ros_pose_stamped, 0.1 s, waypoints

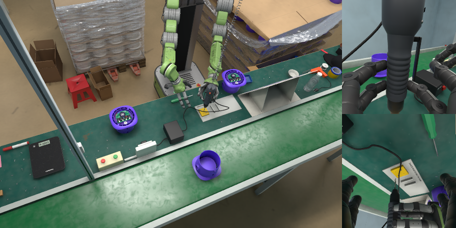R 640 -315 166, 24 46 -86, -89 46 -1, 126, tips 18 -74 147, 18 74 147, -18 74 147, -18 -74 147. L 706 -211 179, 79 -62 -2, -62 -79 4, 65, tips 18 57 149, 18 -25 146, -18 -25 145, -18 19 146. Base. Camera 1423 -847 1400, -47 27 -84, 38 92 8
right_pose: {position: {x: 0.6397, y: -0.3154, z: 0.1655}, orientation: {x: -0.503, y: 0.821, z: 0.137, w: 0.231}}
right_gripper: {position: 0.1261}
right_thumb: {thumb_x: 0.0184, thumb_y: -0.0739, thumb_z: 0.1467}
right_index: {index_x: 0.0184, index_y: 0.0737, index_z: 0.1467}
right_middle: {middle_x: -0.0184, middle_y: 0.0737, middle_z: 0.1467}
right_ring: {ring_x: -0.0184, ring_y: -0.0737, ring_z: 0.1467}
left_pose: {position: {x: 0.7060, y: -0.2105, z: 0.1793}, orientation: {x: 0.678, y: -0.220, z: 0.658, w: 0.241}}
left_gripper: {position: 0.0651}
left_thumb: {thumb_x: 0.0185, thumb_y: 0.0566, thumb_z: 0.1486}
left_index: {index_x: 0.0184, index_y: -0.0245, index_z: 0.1464}
left_middle: {middle_x: -0.0184, middle_y: -0.0251, middle_z: 0.1453}
left_ring: {ring_x: -0.0184, ring_y: 0.0188, ring_z: 0.1462}
base: {forward: 0.0000, left: 0.0000, turn_left: 0.000}

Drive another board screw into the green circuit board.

right_pose: {position: {x: 0.6397, y: -0.3161, z: 0.1650}, orientation: {x: -0.503, y: 0.821, z: 0.137, w: 0.231}}
right_thumb: {thumb_x: 0.0184, thumb_y: -0.0738, thumb_z: 0.1467}
right_index: {index_x: 0.0184, index_y: 0.0736, index_z: 0.1467}
right_middle: {middle_x: -0.0184, middle_y: 0.0736, middle_z: 0.1467}
right_ring: {ring_x: -0.0184, ring_y: -0.0736, ring_z: 0.1467}
left_pose: {position: {x: 0.7076, y: -0.2108, z: 0.2175}, orientation: {x: 0.679, y: -0.220, z: 0.657, w: 0.240}}
left_gripper: {position: 0.0510}
left_thumb: {thumb_x: 0.0185, thumb_y: 0.0572, thumb_z: 0.1481}
left_index: {index_x: 0.0184, index_y: -0.0128, index_z: 0.1437}
left_middle: {middle_x: -0.0184, middle_y: 0.0217, middle_z: 0.1176}
left_ring: {ring_x: -0.0184, ring_y: -0.0297, ring_z: 0.1123}
base: {forward: 0.0006, left: -0.0002, turn_left: 0.000}
